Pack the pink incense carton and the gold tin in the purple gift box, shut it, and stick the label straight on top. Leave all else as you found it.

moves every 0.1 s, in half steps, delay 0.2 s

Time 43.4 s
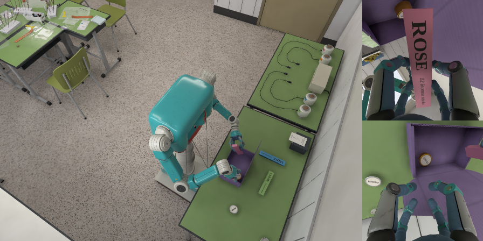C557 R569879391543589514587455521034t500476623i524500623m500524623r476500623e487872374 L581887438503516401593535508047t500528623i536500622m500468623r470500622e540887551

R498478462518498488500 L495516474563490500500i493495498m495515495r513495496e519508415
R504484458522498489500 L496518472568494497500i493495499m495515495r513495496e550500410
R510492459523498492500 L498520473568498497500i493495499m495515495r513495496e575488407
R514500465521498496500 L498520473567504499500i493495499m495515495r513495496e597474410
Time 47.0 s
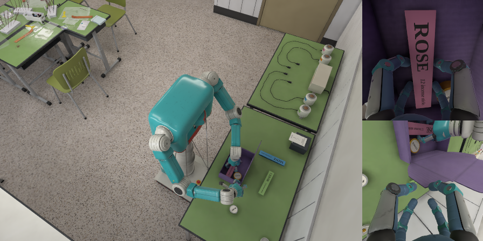C557 R576879371552571548580440501034t500476623i524500623m500524623r476500623e487869370 L578927424507600495598495521056t500534623i537500621m500465622r464500623e579866499

Li510500502m500494501
Li510500502
Li511500502
Li512500502
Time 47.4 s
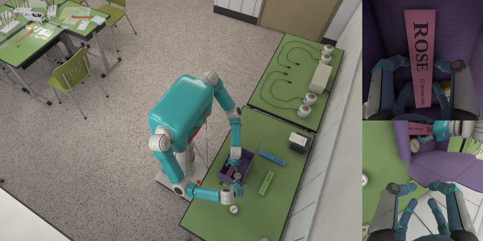C557 R576879371552571548580440501034t500476623i524500623m500524623r476500623e487869370 L578927424507600495598495521057t500534623i537500621m500464622r464500623e579866499

L498500504
L500484504i513500502
L501464503i512500501m500500501
L505438498t500502500i501500500m500503500r499500500
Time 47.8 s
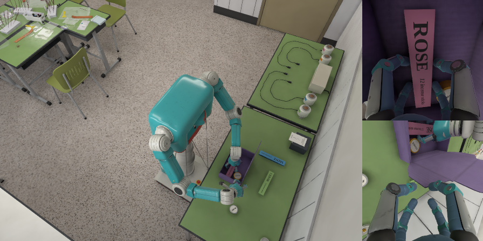C557 R576879371552571548580440501034t500476623i524500623m500524623r476500623e487869370 L578926423507600495598495521059t500534623i538500622m500462623r465500623e579866498

L506424496t500503500i492500500
L503424497i488500500r498500500e533466492
L503432497e533464492
L503448499
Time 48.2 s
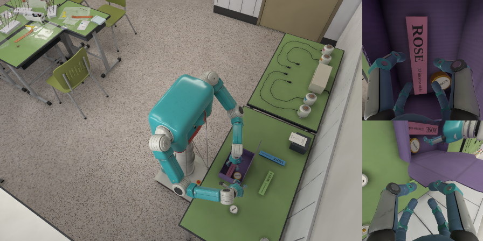C557 R576879371552571548580440501034t500476623i524500623m500524623r476500623e487869370 L579915423507600495598494521061t500536623i547500623m500462623r464500623e582863498

L501464498
L500482500
hold
L499498502
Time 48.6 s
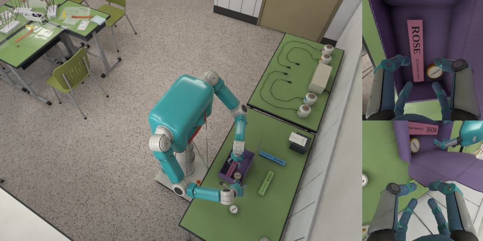C557 R576879371552571548580440501034t500476623i524500623m500524623r476500623e487869370 L579904423507600495598494521061t500537623i538500623m500462623r463500623e587858497

hold
hold
L498496499499502502500
L493496497497506503500
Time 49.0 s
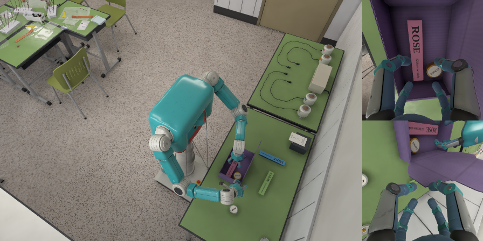C557 R576879371552571548580440501034t500476623i524500623m500524623r476500623e487869370 L580904423507600495598495521061t500537623i538500623m500462623r463500623e587858497

L488494493493510506500
L483494489489514511500e508496507
L477490486485518516500e511494509
L471484482482522518500e511494511
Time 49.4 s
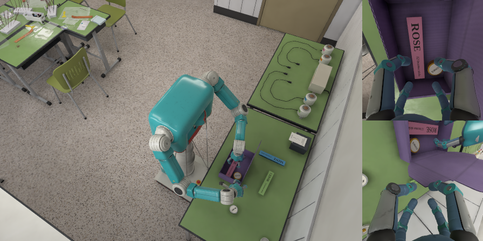C557 R576879371552571548580440501034t500476623i524500623m500524623r476500623e487869370 L578903422504600492598497517061t500537623i538500623m500462623r463500623e587858497

L465480479478524521500e510496513
L462472478473526524500e514494514
L458464476468528526500e515494517
L454454475463530526500e516492519
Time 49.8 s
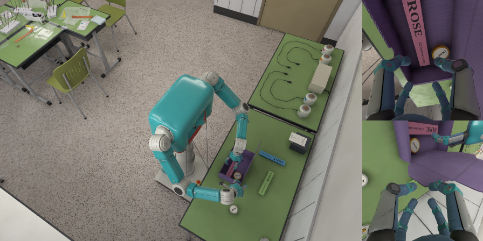C557 R576878371552571548580440501034t500476623i524500623m500524623r476500623e487869370 L572901417488597480599512501061t500537623i538500623m500463623r463500623e590856500

L452444474459530526500e517492522
L454432475452526528500e518492525
L460418477447524528500e519490527
L465406479445520529500e518490529
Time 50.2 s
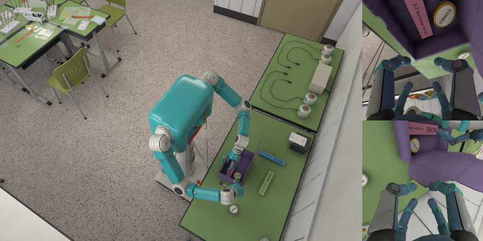C557 R576879371552571548580440501034t500476623i524500623m500524623r476500623e487869370 L563893412467587463594527478061t500537623i538500623m500463623r463500623e593855503

L473394481441512528500e518488529
L487386484439504527500e518486531
L503378488438496524500e517486533
L518376492439488523500e517486533
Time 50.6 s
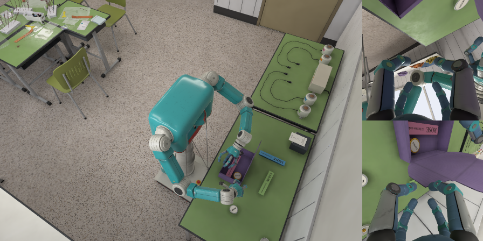C557 R576879371552571548580440501034t500476623i524500623m500524623r476500623e487869370 L554871406441553438581530449061t500537623i537500623m500463623r463500623e598852509

L535380495444478520500e517486533
L548390498449470518500e517484533
L556410501456464512500e513484531
L554438500466458503500e511484526
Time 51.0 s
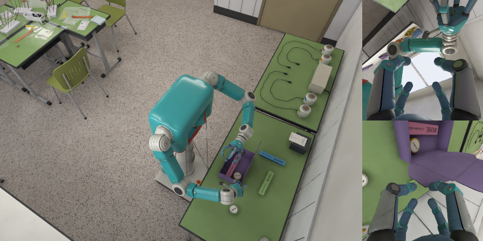C557 R576879371552571548580440501034t500476623i524500623m500524623r476500623e487869370 L558844403442511419581520445061t500537623i537500623m500463623r463500623e602848517

L551460501475456498500e511484522
L552466504484454498500e513478516
L554466505493456497500e515470510
L549474501503460497500e516464502
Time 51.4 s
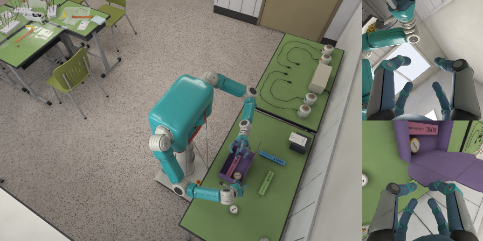C557 R576879371552571548580440501034t500476623i524500623m500524623r476500623e487869370 L570829402468485406594511467061t500537623i537500623m500463623r463500623e605844522

L545488501512464496500e516462498
L542500504520468493500e513462499
L537514509528470490500e513462501
L531524513535474488500e512462498
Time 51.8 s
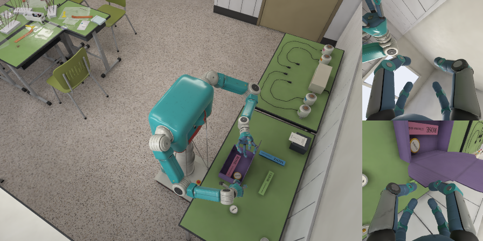C557 R576879371552571548580440501034t500476623i524500623m500524623r476500623e487869370 L582824403497486401600508496061t500537623i537500623m500463623r463500623e609836523

L527534519539478488500e511462500
L520542525545482486500e509464499
L515546532547486485500e508466501
L510546539547490485500e506468500
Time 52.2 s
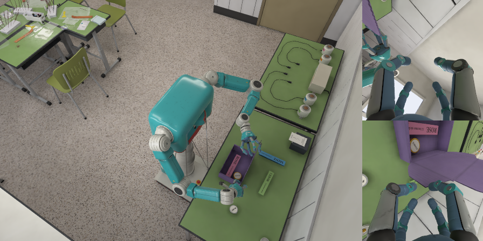C557 R576879371552571548580440501034t500476623i524500623m500524623r476500623e487869370 L591830405517510402599498517061t500537623i537500623m500463623r463500623e611828524

L506546543550494484500e506468500
L500544548549498485500e504470500
L497540549548502487500e504474502
L494536552546504488500e504474502
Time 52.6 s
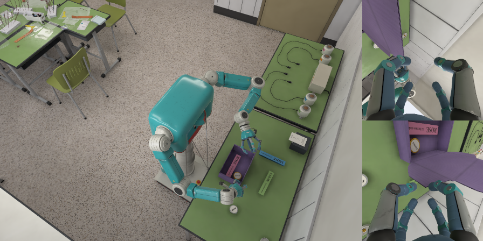C557 R576879371552571548580440501034t500476623i524500623m500524623r476500623e487869370 L594840412527537411596481521061t500537623i537500623m500463623r463500623e613821524

L494532552543506490500e504474502
L493526549539508490500e502480501
L493520545535508493500e502482501
L492516540530508495500e500486500
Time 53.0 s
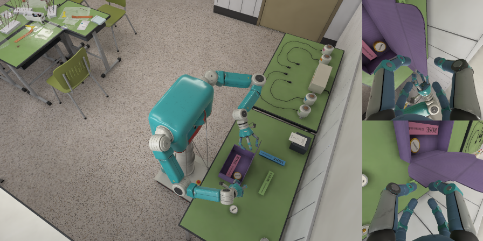C557 R576879371552571548580440501034t500476623i524500623m500524623r476500623e487869370 L593851425531565431593465508061t500537623i537500623m500463623r463500623e614815525

L494512536526506495500e500488500
L494508530521506496500e500492500
L495506522514506497500e501492503
L497502514509504499500e500492500
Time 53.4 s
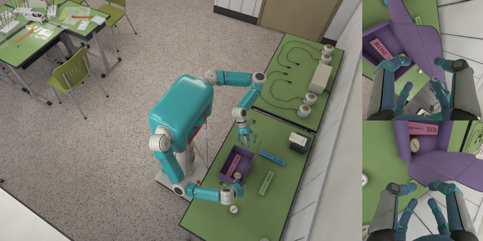C557 R576878371553571547580440501034t500476623i524500623m500524623r476500623e487869370 L592856434531578446591460494061t500537623i537500623m500463623r463500623e614812525

L497500507e500496500
Le500500500
hold
hold
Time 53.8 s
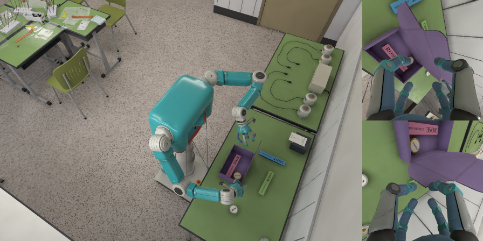C557 R576879371552571548580440501034t500476623i524500623m500524623r476500623e487869370 L592857438530582451591460488061t500537623i537500623m500463623r463500623e614810525

hold
L516504513498496506500t500492500i491500499m500508500r508500500
L534512529494492515500t500488500i488500499m500512500r511500500
L554522543491490527500t500488500i488500500m500512500r511500500
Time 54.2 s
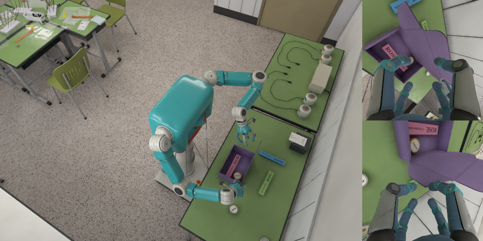C557 R576879371552571548580440501034t500476623i524500623m500524623r476500623e487870370 L592857438530582451591460488061t500537623i537500623m500463623r463500623e614810525

L567532553488488536500t500497499i495500499m500504499r504500499
L577540555484484543500t500494498i490500497m500510497r510500497
L580546552482480549500t500499500i499500500m500501500r500500501
L578548542481480551500t500496499i495500499m500505499r504500499
